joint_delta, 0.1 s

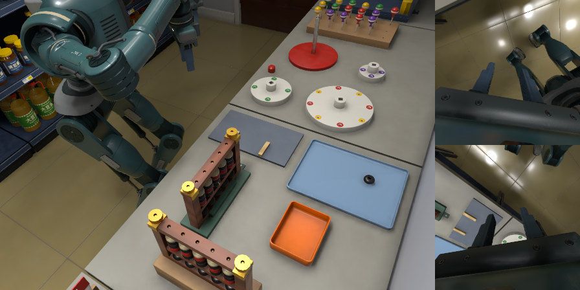R joints 102 41 -83 119 -75 98 51, 366 -130 196, 0 1 -100, -47 88 1, 46. L joints 99 24 -79 117 105 -100 38, 333 44 200, 0 0 -100, -83 -55 0, 46. Torso joints 376. Base. Camera 606 -964 744, -15 67 -72, 99 13 -8

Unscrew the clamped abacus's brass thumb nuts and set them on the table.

R500500500500500500499500 L491499509499496492291500
